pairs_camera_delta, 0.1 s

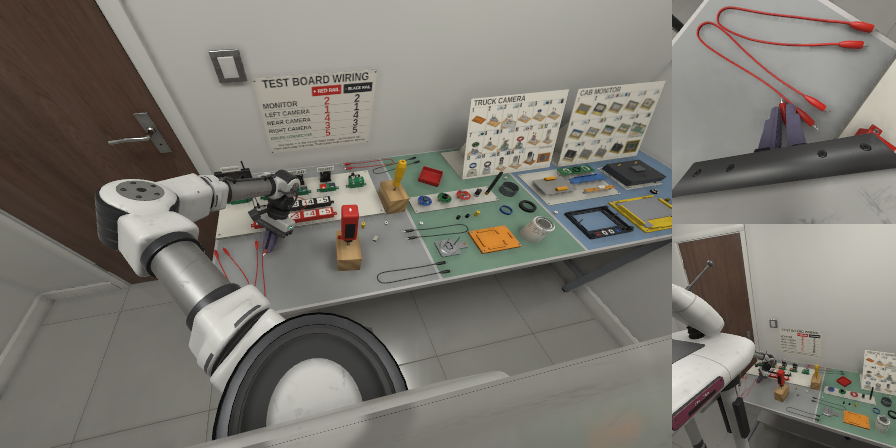R -220 75 748, -34 85 40, -85 -46 25, 8. Base. Head -11 52. Camera 654, 0 -61 -79

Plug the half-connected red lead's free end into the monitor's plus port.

position x=+0 y=-4 z=-5 grip=-8 | head pan=+0.1 tilt=+0.0
